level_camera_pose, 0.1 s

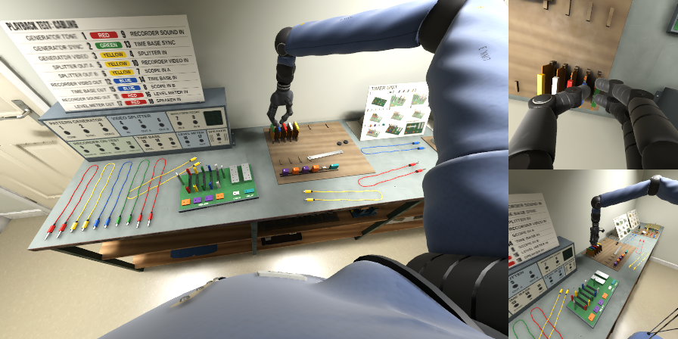R 129 558 757, 0 100 -1, -95 0 -30, 6, tips 0 -16 174, 15 12 176, -15 12 176. Base. Head -7 52. Camera 712, 0 79 61, 100 0 0
R532640439500600499405500470006t500500500i500500500m500500500 B500500500 E500500

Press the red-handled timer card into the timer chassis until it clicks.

R539640447501600500401501483013t500497502i500506502m500506502
